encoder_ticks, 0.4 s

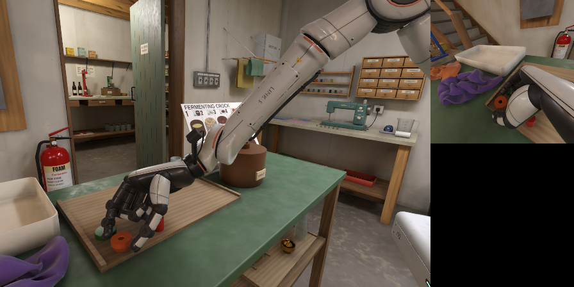R joints -4 38 103 97 37 -84, 733 226 38, 1 70 -72, 100 -2 0, 32, tips 21 29 176, 21 104 178, 9 61 105, -14 57 94, -30 55 84. Torso joints 461. Camera 418 526 341, 36 -90 -25, -92 -38 5
2006,2477,3225,3149,2464,1094,32,21,29,176,21,104,178,9,61,105,-14,57,94,-30,55,84,461

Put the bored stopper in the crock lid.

2009,2477,3224,3146,2466,1095,25,21,34,176,21,99,178,9,62,105,-14,58,94,-30,55,84,461
